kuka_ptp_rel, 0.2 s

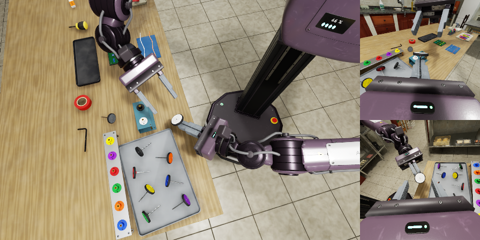R joints 96 109 -103 108 -50 47 50, 400 -375 226, 38 76 -52, 84 -52 -15, 61. L joints 73 1 -104 73 -7 23 68, 424 -308 165, -18 -93 -31, -98 19 -1, 2. Torso joints 744. Camera 618 -242 703, -36 -14 -92, -34 94 -1

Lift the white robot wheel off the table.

L: PTP_REL {A1 -4.25, A2 -0.54, A3 1.93, A4 -2.22, A5 4.42, A6 2.86, A7 -1.67}
L: GRIP(0.0)
